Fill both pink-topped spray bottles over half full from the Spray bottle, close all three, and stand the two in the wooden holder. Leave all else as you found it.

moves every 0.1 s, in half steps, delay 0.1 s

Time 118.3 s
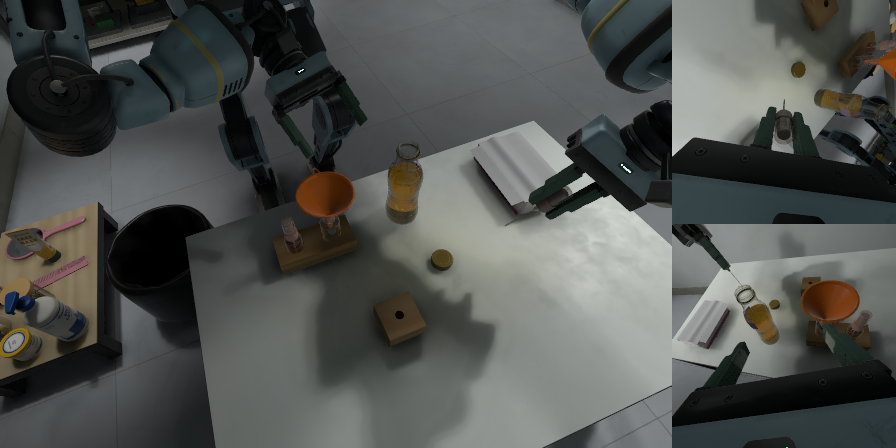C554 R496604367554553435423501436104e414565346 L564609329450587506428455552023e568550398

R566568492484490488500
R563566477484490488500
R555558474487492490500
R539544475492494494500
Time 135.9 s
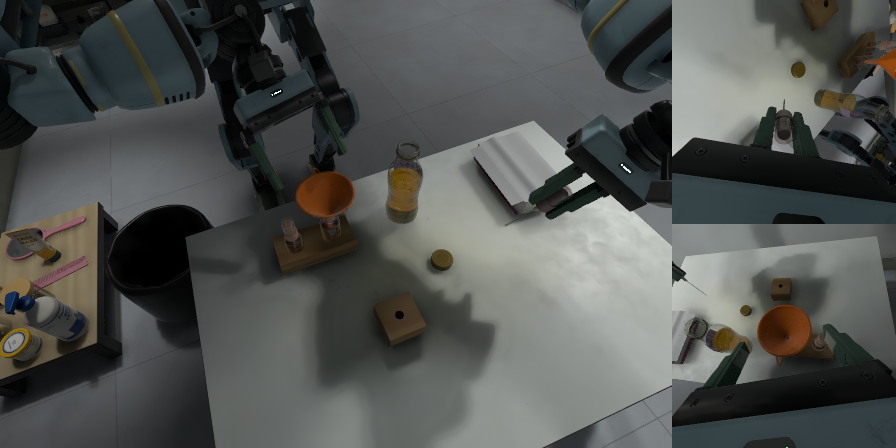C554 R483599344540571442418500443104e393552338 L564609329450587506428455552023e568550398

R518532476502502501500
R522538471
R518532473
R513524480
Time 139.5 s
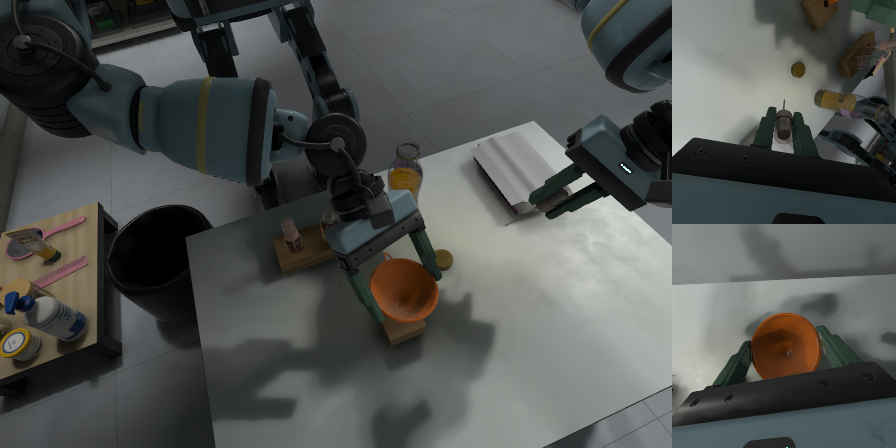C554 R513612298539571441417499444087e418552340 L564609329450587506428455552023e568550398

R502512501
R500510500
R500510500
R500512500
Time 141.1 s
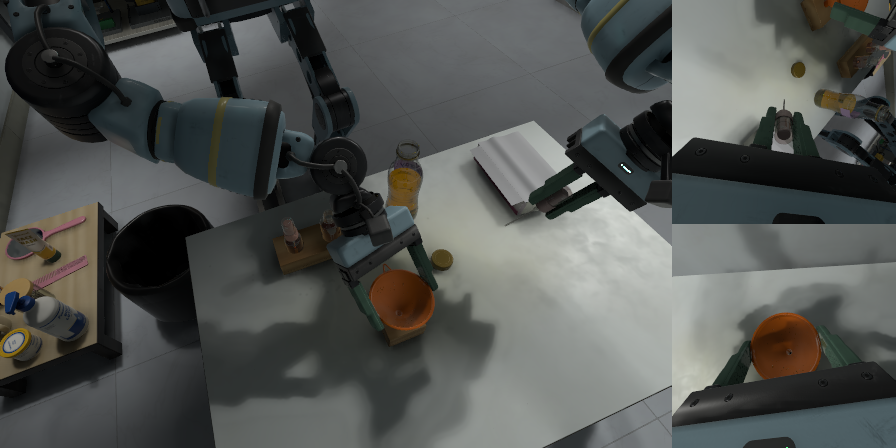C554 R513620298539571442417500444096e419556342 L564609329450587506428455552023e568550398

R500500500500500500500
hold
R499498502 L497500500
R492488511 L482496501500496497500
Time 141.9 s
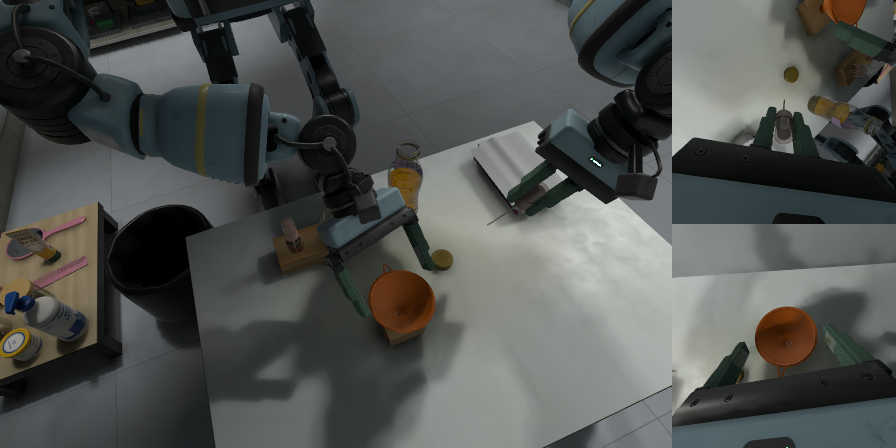C554 R509613304540570441417500444104e413553340 L552607330457590502420461546023e573554407

R466460565486500492500 L403478509501482483500
R459466580481500488500 L402476511502482481500
R459474587480500487500e458520506 L402474511502482481500
R458486589480500487500 L402474511503480482500
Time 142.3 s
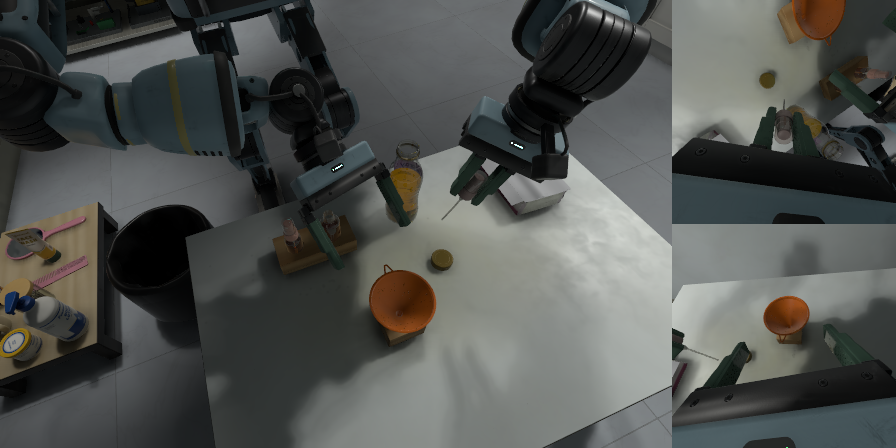C554 R501605321546559433417500444104e402556339 L531602332471596497410473534023e572556407

R457494590480500487500 L402474511503480482500
R457506590481500488500 L402474511503480482500
R455516589481500488500 L402474511503480482500
R454532581480500487500e485552534 L400478512505482481500e440490447
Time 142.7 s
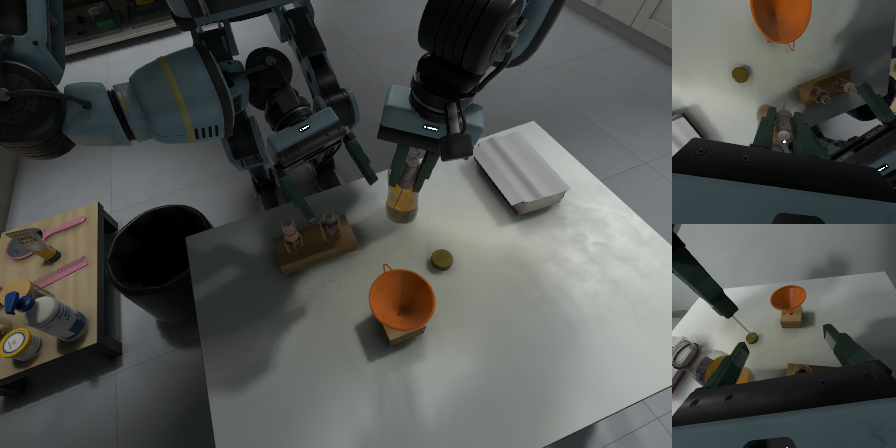C554 R491606340551544426417500444104e396566345 L509596334484599496403485520023e563556398

R455548569481500485500e487552538 L402482513506482482500e431488445
R462566544481500485500e487548538 L409492511505482484500e428494453
R468578516481500488500e488542536 L419506511506482485500e426500462
R477572500484500491500e493532530 L443518509504488488500e444504478
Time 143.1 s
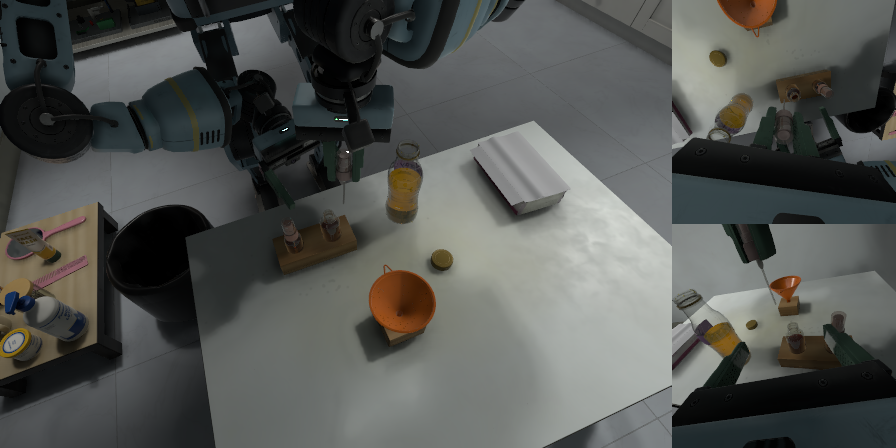C554 R482619350554527421417501444104e393576352 L489594337497600499400497506023e548554387

R485552494488500493500 L472526504502494494500
R492530494 L492522501
R495512496498500499500
R498502499
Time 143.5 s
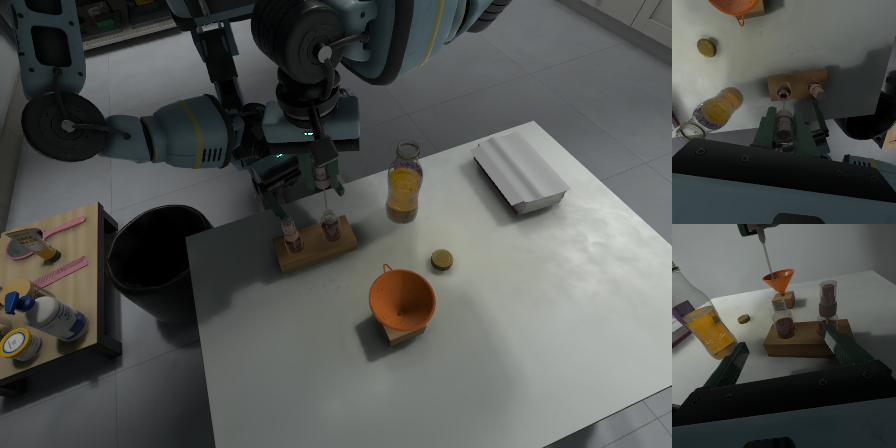C554 R480627349555521419417501444104e393579355 L485598337500600500400500503023e544556386

hold
hold
R500500500500500500460 L500504503500498500500
R500500500500500500460 L499508504
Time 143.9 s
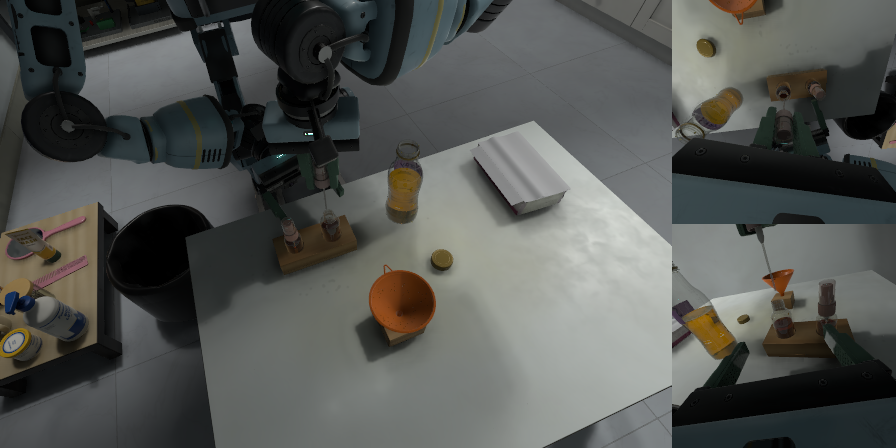C554 R480627349555521419417501444101e393579355 L485599338500600500400500503023e544556387

R500500500500500500460 L500514503
R501500498500500500469 L500514500
R509502484 L500514500
R519506469 L500512500
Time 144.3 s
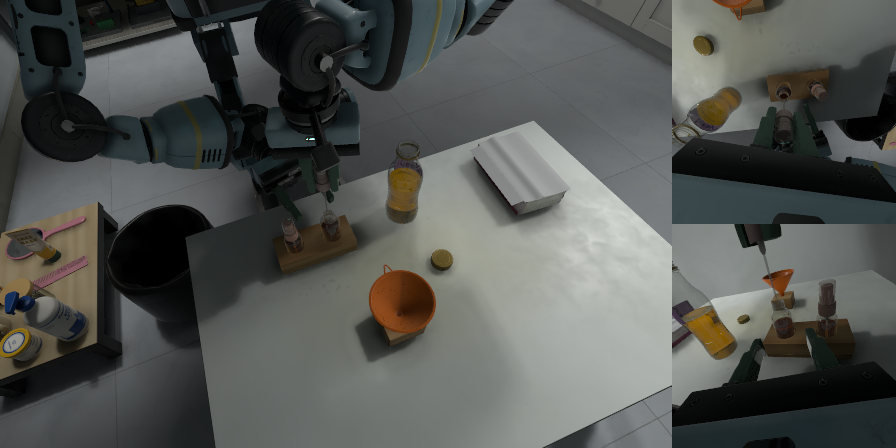C554 R481627348555520419417501444056e393579355 L485601338500600500400500502023e544557387

R527510455500500503500
R533512447e524488488 L500504500
R529510455e524490488 L500502500
R521508469e516494495
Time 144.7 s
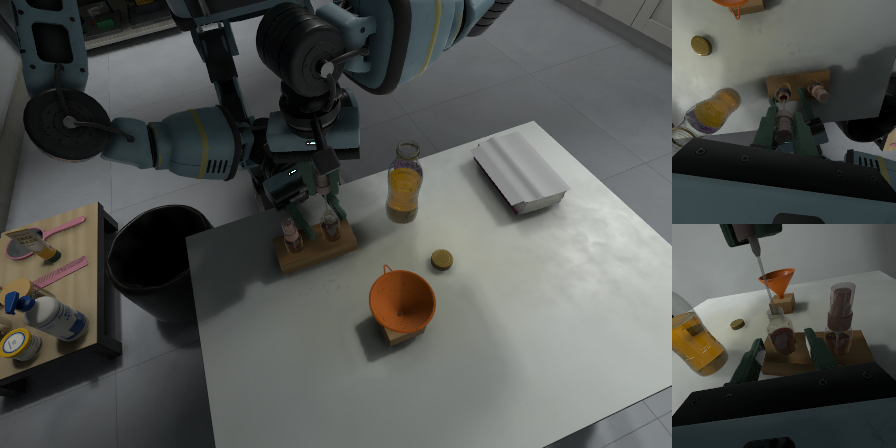C554 R487629338555521419417500444056e398577353 L485603338500600500400500502023e544558388

R511504483e507498498
Re503498500
hold
hold
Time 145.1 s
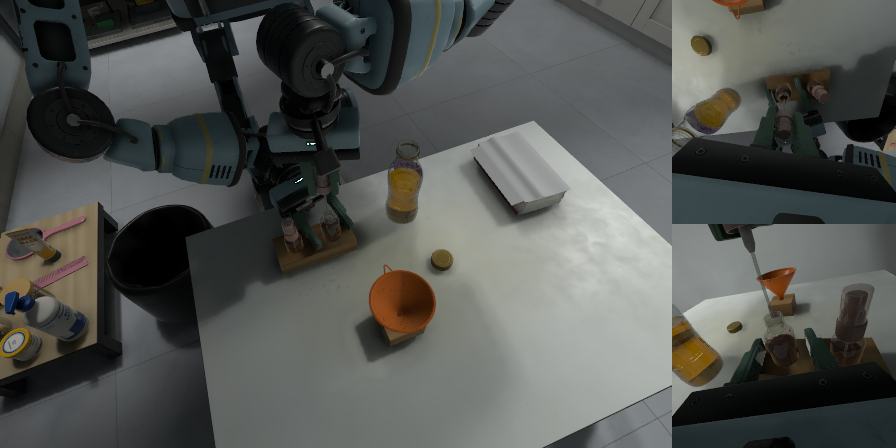C554 R488630335555521419417500444056e399577353 L485602338500600500400500502023e544558388

hold
hold
R500500500500500500470 L500510500501500498500
L500520500
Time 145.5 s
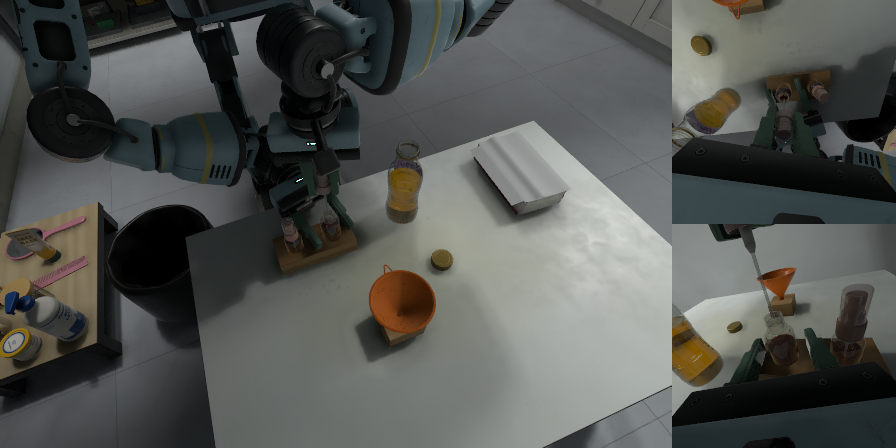C554 R488630335555521419417500444055e399577353 L485603338500600500400500502023e544558388

L500524500500502500500
L500520500
L500512500
hold
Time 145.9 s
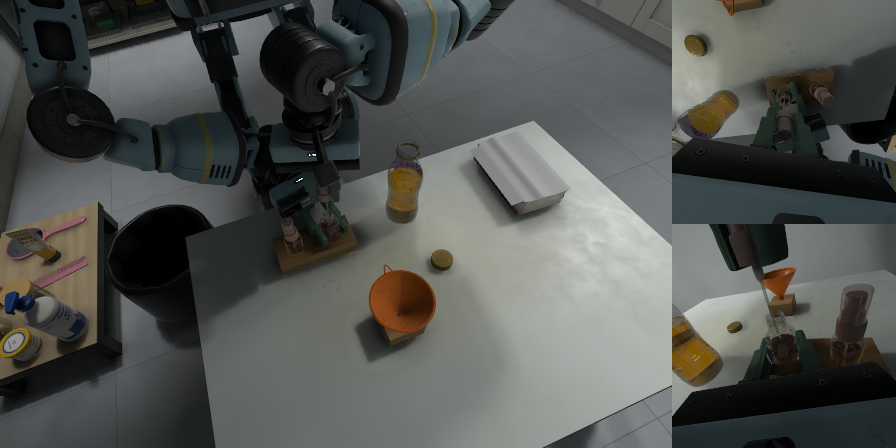C554 R488630335555521419417500444033e399577353 L485608338500600500400500503023e543560388

R500500500500500500492
hold
hold
hold
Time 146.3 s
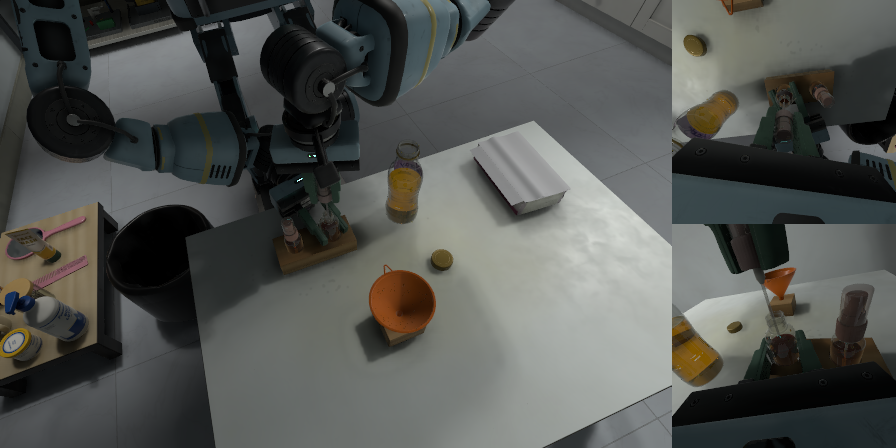C554 R488630335555521419417500444032e399577353 L485608338500600500400500503023e543560389

hold
L500510497
L500524497
L498534499
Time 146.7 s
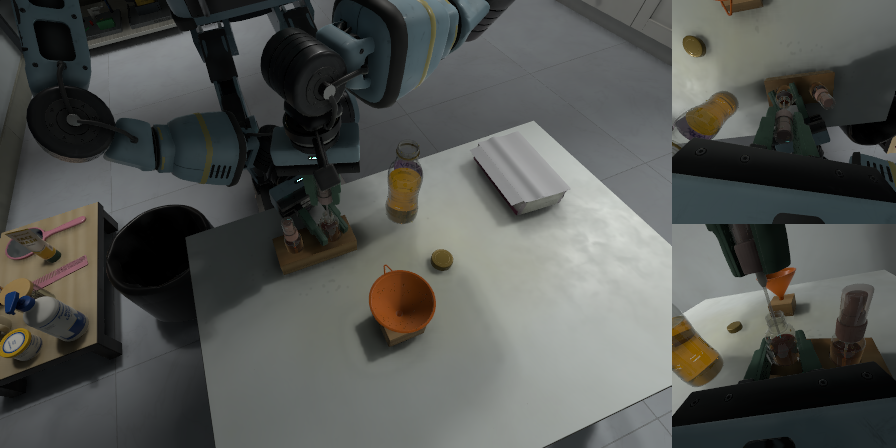C554 R488630335555521419417500444032e399577353 L485610338500600500400500503023e543561389

L498538499
L500536500498500499500
L502532501
L500526500
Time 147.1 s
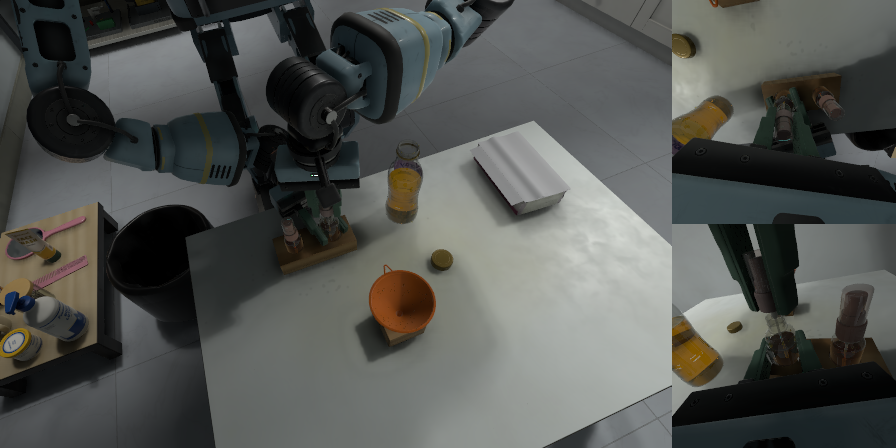C554 R488630335555521419417500444032e399577353 L485618338501600500400501503023e541564390

L501520498
L500516500
L500512500500506500500
L500506500500542500500e506486492
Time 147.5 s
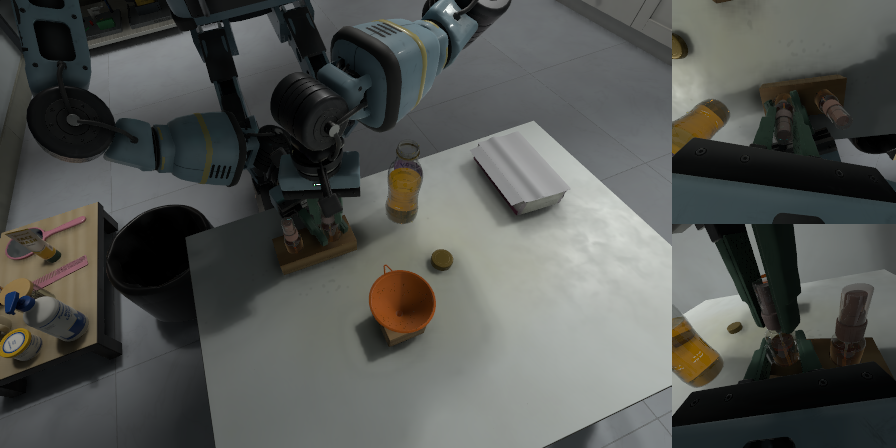C554 R488630335555521419417500444032e399577353 L485621338500600500400500505023e541565391

L500506500500582500500
L502506501500600500500
L502506501500604500500
L503506500501604498500
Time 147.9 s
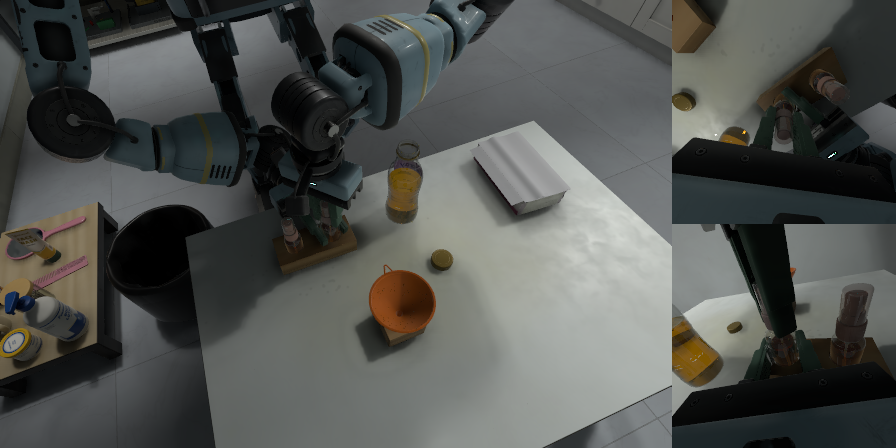C554 R488630335555521419417500444032e399577353 L485621338500600499425500566023e543560389

L503506500501604498500e502474487
L503506500501604498500
L503506500500604500500
L503506500500604500500
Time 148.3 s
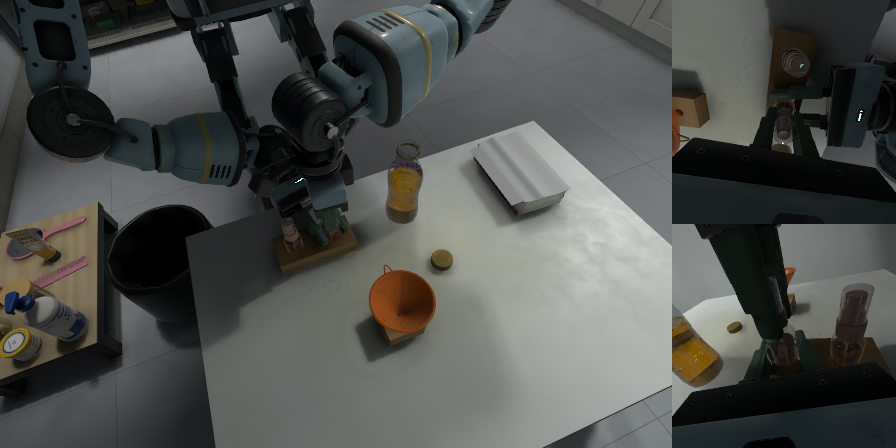C554 R488630335555521419417500444032e399577353 L485621338499600500493500600023e544556387

L502506497500604497500e501478488
L502506497500604497500
L502506497498604499500
L502506497500604500500
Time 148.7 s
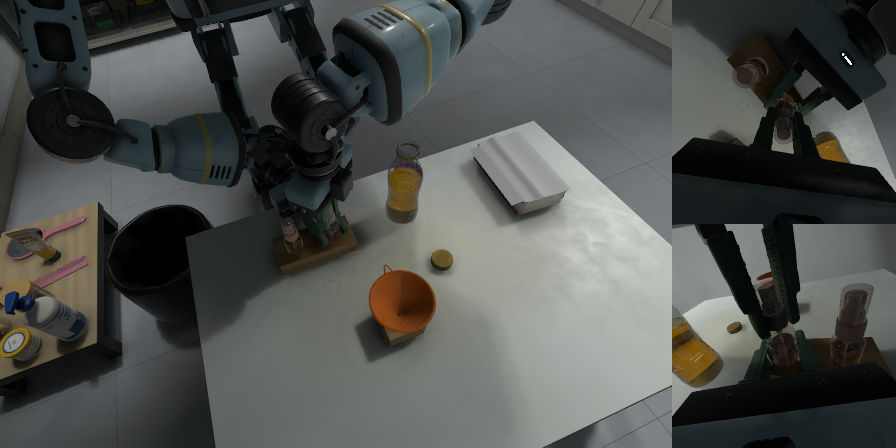C554 R488630335555521419417500444032e398577353 L485621338500600500564500576023e544552385

L502506497500606500500e498480493
L502506497498606499500
L501506498498604499500
L501506498500604500500
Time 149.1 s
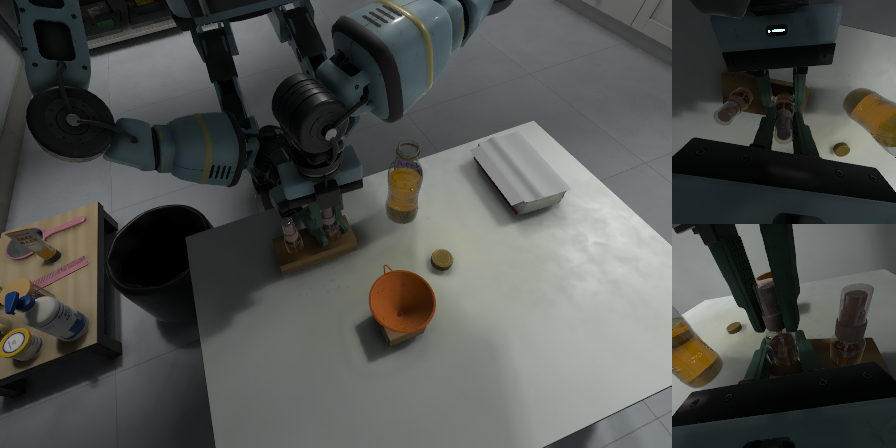C554 R488630335555521419417500444032e399577353 L485621338500600500600500509023e544548383

L501506498500598500500e498484493
L501506498500562500500
hold
L501506498498504499500
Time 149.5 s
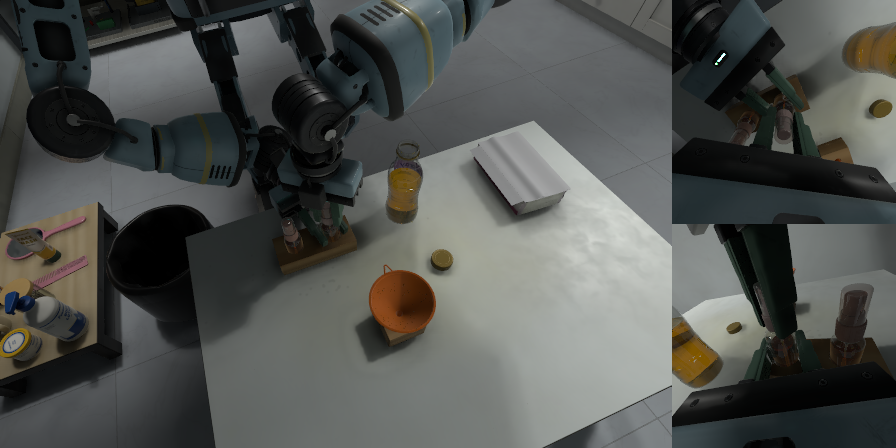C554 R488630335555521419417500444032e399577353 L485621338500600500593500463023e544546382

hold
hold
L500500500500500500500
hold
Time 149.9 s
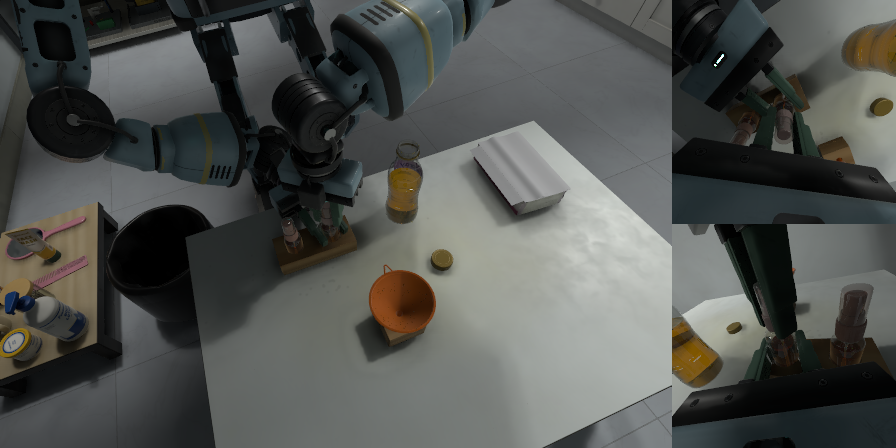C554 R488630335555521419417500444032e399577353 L485621338500600500593500463023e544546382

hold
hold
L500500500
hold
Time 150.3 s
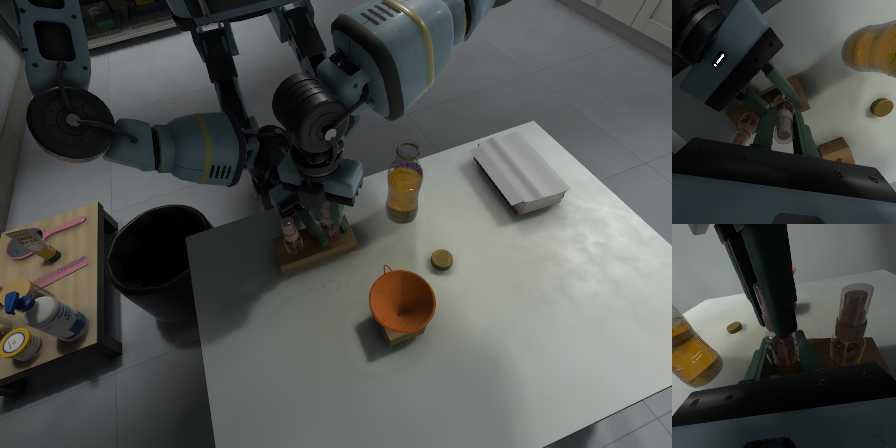C554 R488630335555521419417500444032e399577353 L485621338500600500593500463023e544546382

hold
hold
L500500500500500500511
hold
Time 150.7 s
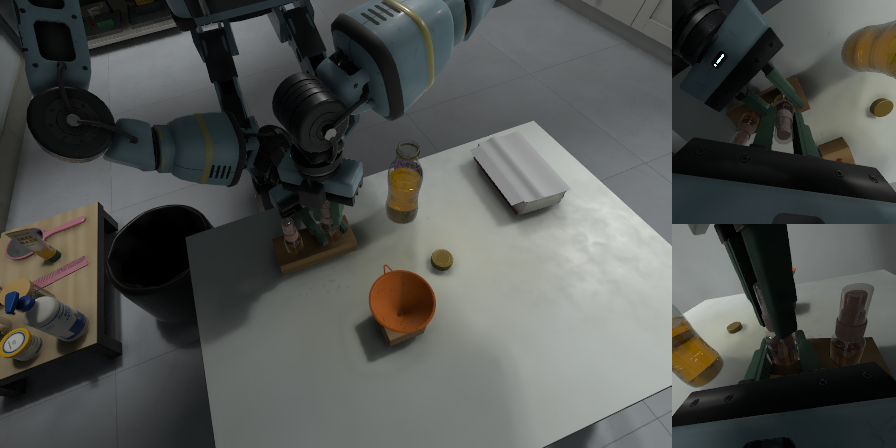C554 R488630335555521419417500444032e399577353 L485621338500600500593500463031e545546383

hold
L501500498498472499500
L500502497498428499500
L500502497498400499500
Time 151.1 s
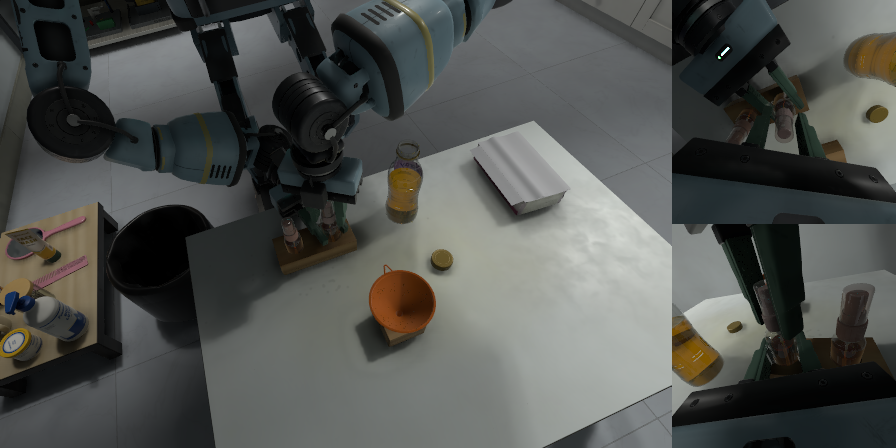C554 R488630335555521419417500444032e399577353 L485621337500600500599500488034e544547383

L500502500500392500500e499514504
L501500498498388499500
L502500501500388497500
L499500502500388500500
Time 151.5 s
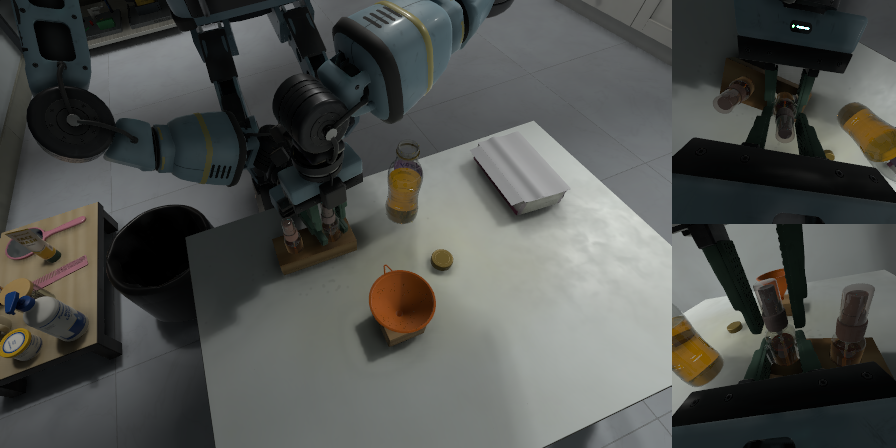C554 R488630335555521419417500444032e399577353 L485621337501600500576500565034e544551384

L500500500500388500500e500516507
L500502500498388499500
L500500500500388497500
L499500502500388500500
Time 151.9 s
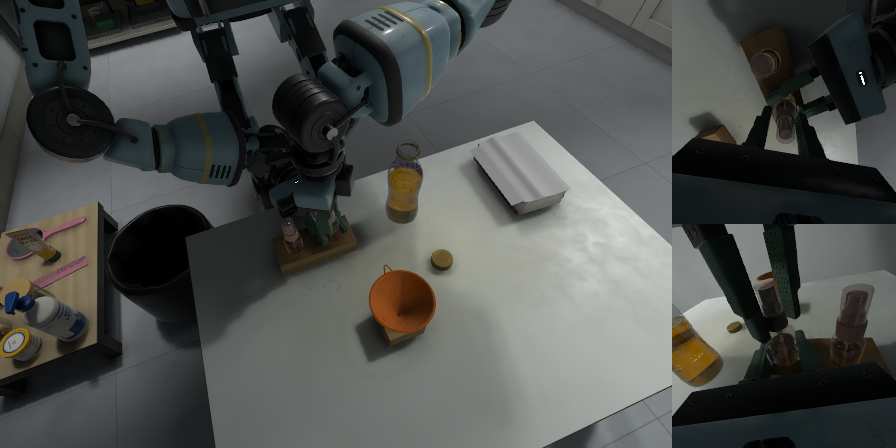C554 R488630335555521419417500444032e399577353 L485621337501600500502500600034e544555386

L500500500500388500500e497518508
L500502500498388499500
L500500500498386499500
L499500502500386500500
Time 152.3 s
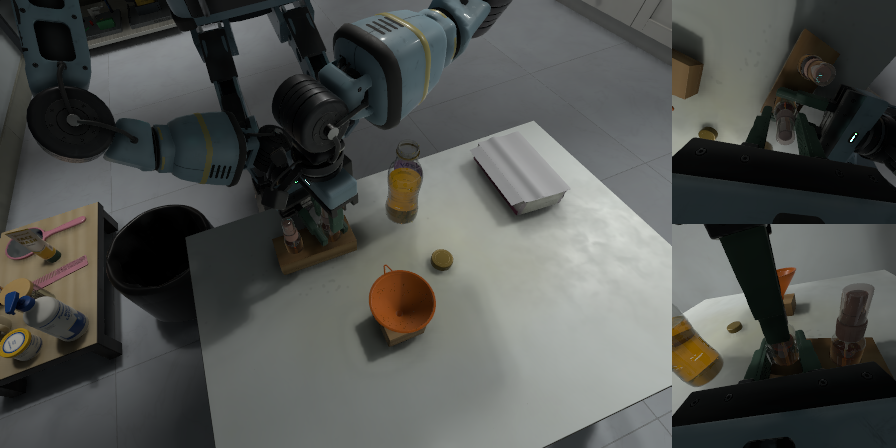C554 R488630335555521419417500444032e399577353 L485621337500600499426501568034e543560389

L499500502500388500500e491522508
L500500500501414498500
L500500500500458500500
L500500500
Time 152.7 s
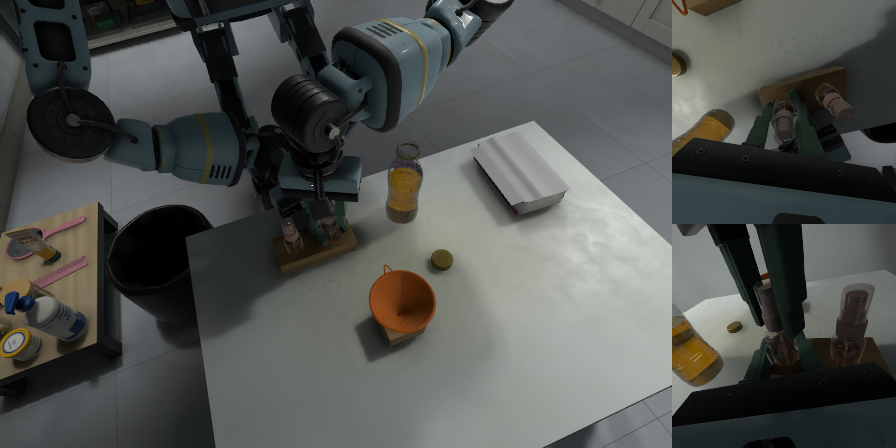C554 R488630335555521419417500444032e399577353 L485621338500600500401500513034e542564390

hold
hold
hold
hold
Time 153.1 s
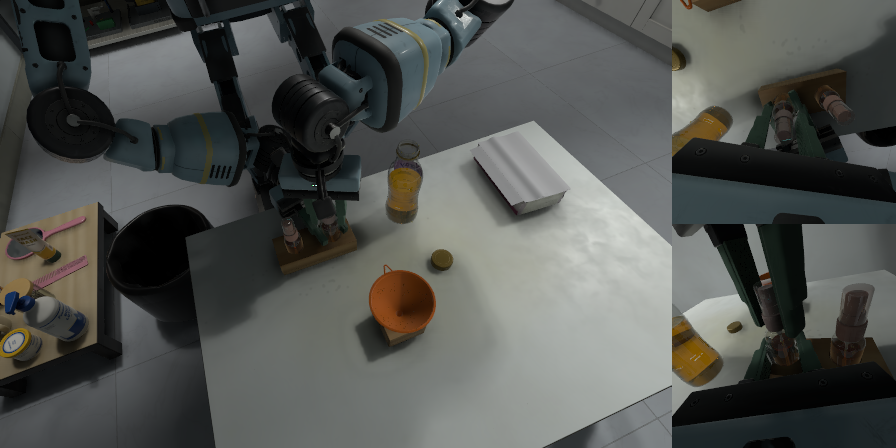C554 R488630335555521419417500444032e399577353 L485621338500600500401500513034e542564390

hold
hold
hold
hold
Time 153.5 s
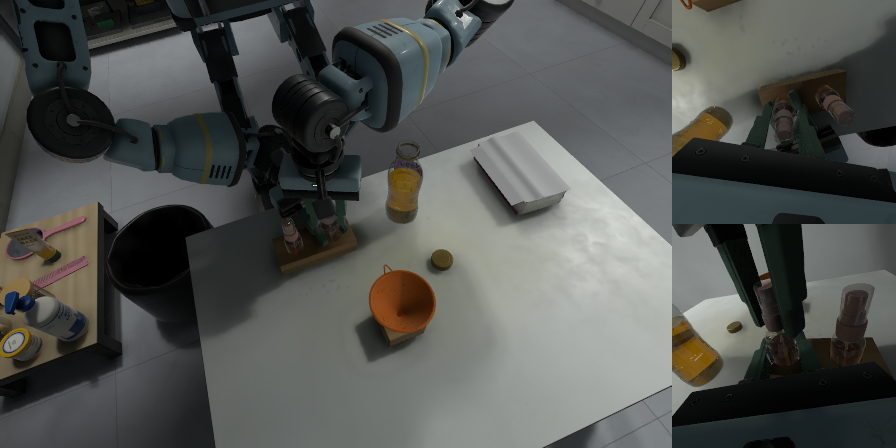C554 R488630335555521419417500444032e399577353 L485621338500600500401500513034e542564390

L500500500500500500482
hold
hold
hold
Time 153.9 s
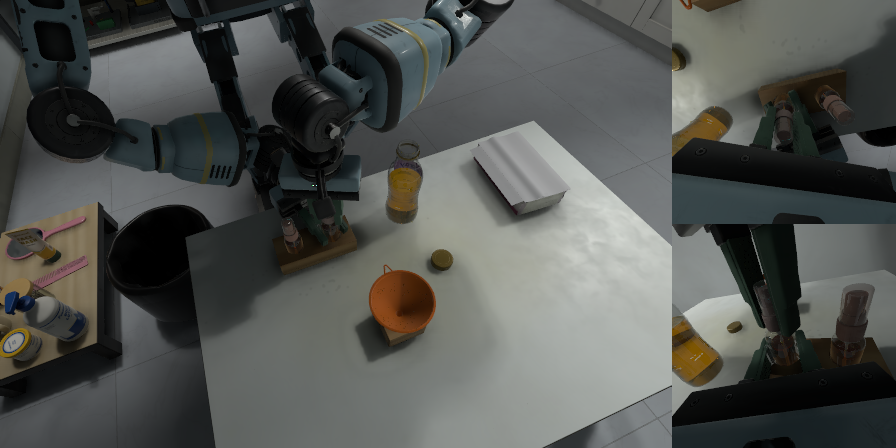C554 R488630335555521419417500444032e399577353 L485621338500600500401500513023e542564390

L500500500500510500500
L500500500500546500500
L500500500500582500490
L503500500500598500500
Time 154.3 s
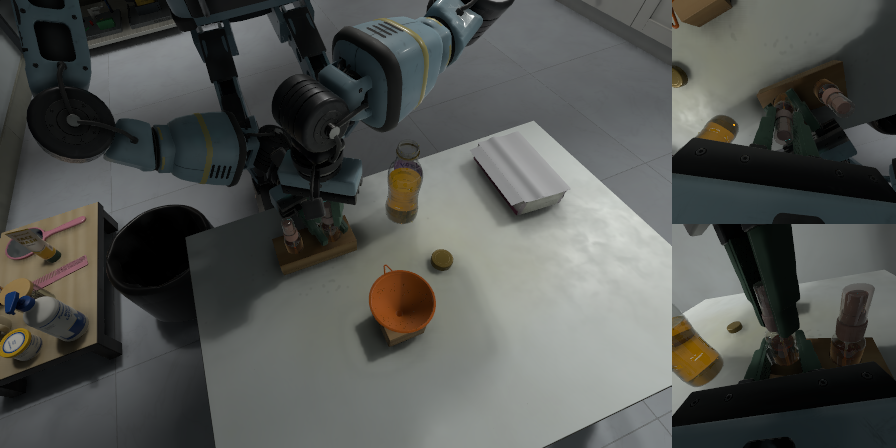C554 R488630335555521419417500444032e399577353 L485621338500600500410500545023e542562389

L503500500500600500500e507474488
L501502498500600500500
L501502498500600500500
L501500498500600500500
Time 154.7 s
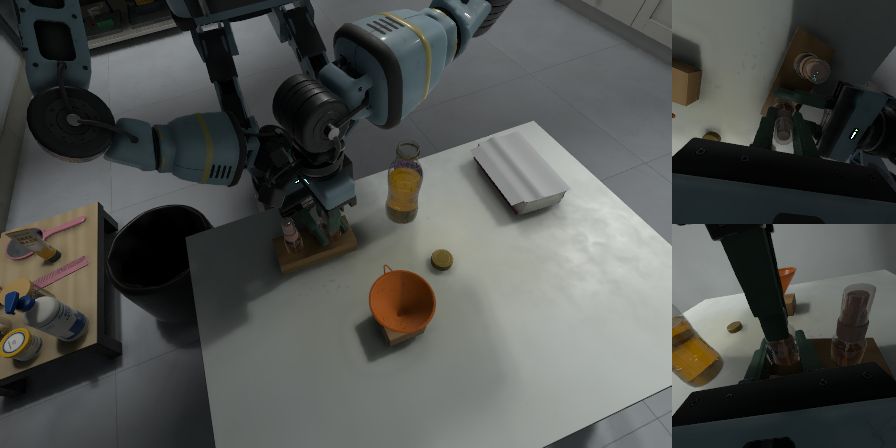C554 R489630335555522419417500444032e399577353 L485621338500600500465500594023e544557387

R499500502 L503500500500600500500e503476490
L501502498500600500500
L501502498500600500500
L501502498500600500500
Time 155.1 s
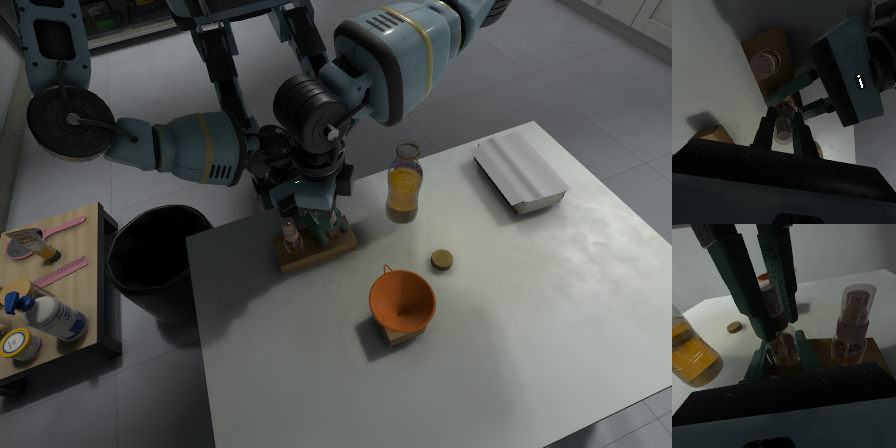C554 R489630335555522419417500444032e399576353 L485622338500600500539500592023e544553386

L502502497500594500500e500480490
L502502497498574499500
L502500497498556499500
L501500498498546499500
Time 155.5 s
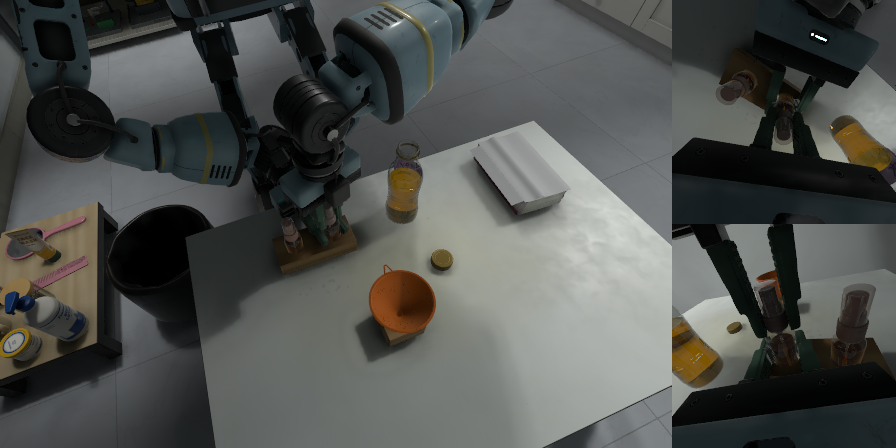C554 R489630335555521419417500444032e399577353 L485622338500600500583500556023e545550384

L501500498500544497500
L502500497501546498500
L502500497500544500500
L502500497498532499500
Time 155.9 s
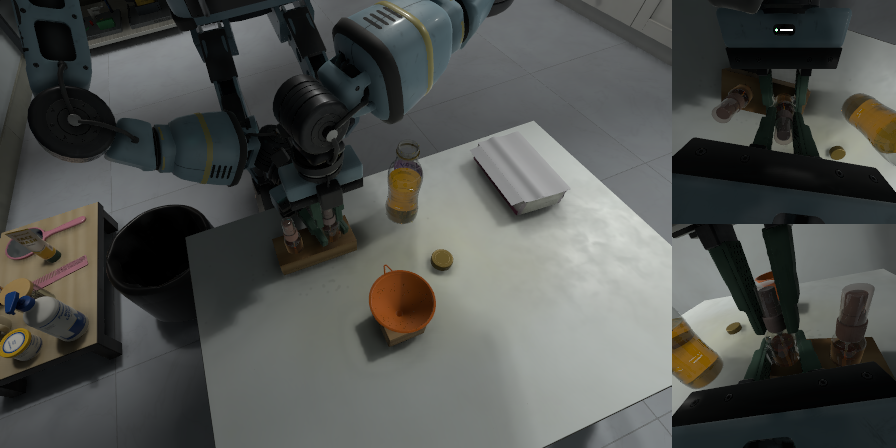C554 R488630335554522419417500445032e399577353 L485622338499600500596500527023e545549384

R500500500500500500500 L500500500500496500500
hold
hold
L498500499500496500500
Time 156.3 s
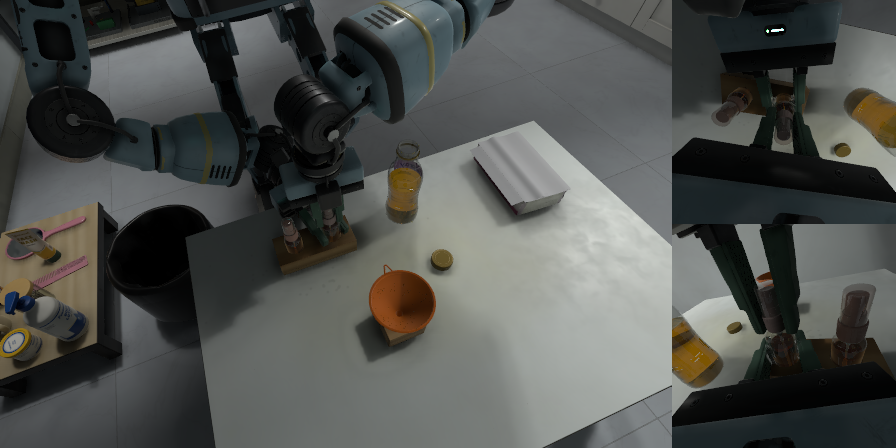C554 R489630335555522419417500444032e399577353 L485622338499600500596500527023e545549384

hold
L500500500
hold
hold
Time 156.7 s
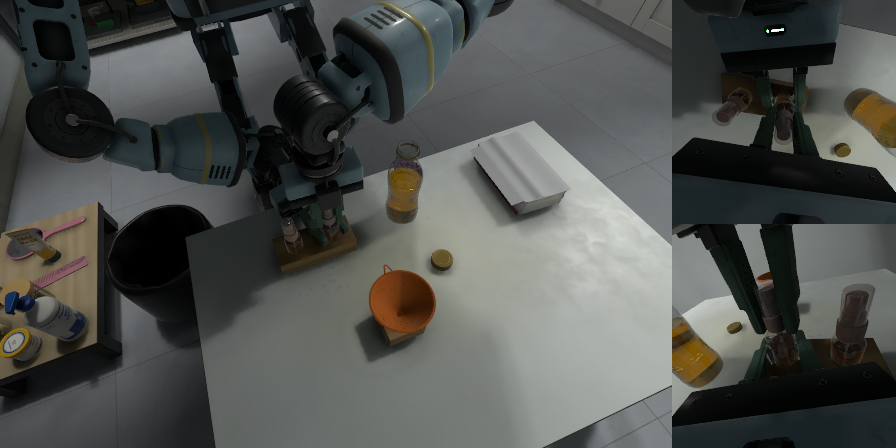C554 R489630335555522419417500444032e399576353 L485622338499600500596500527023e545549384

hold
R500500500500502500526 L500500500500496500535
hold
hold
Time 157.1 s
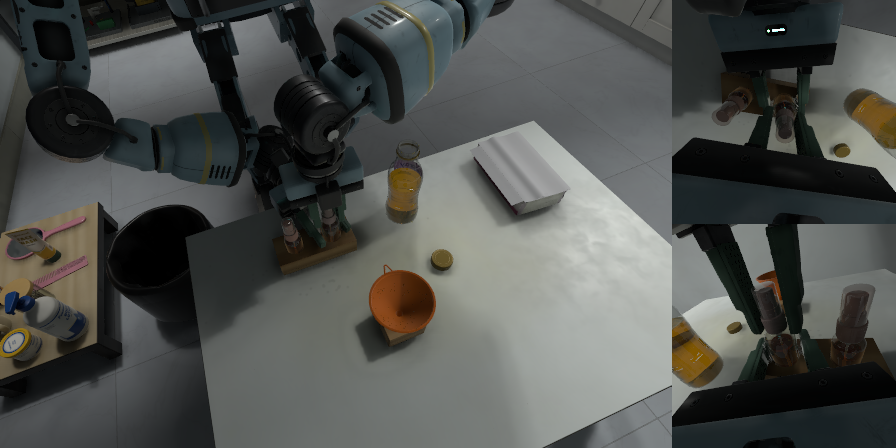C554 R489630335555522419417500444057e399577353 L485622338499600500596500529044e545549384

R500500500500502500500
hold
hold
R496498505 L500494500
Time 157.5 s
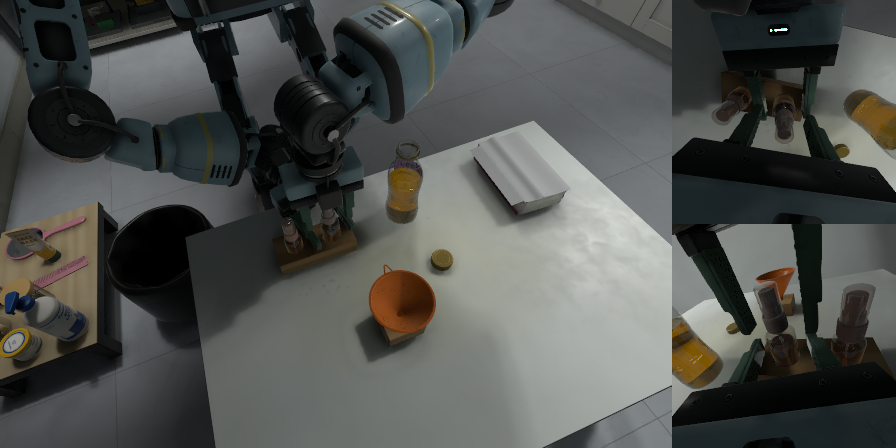C554 R489630335554522419417500445058e399577353 L485622338499600500596500529058e545549384

R487496518 L500476500
R477492533 L500458500500498500500
R473488545 L501446498500492500500
R484480551502498501500 L514448495500474500500
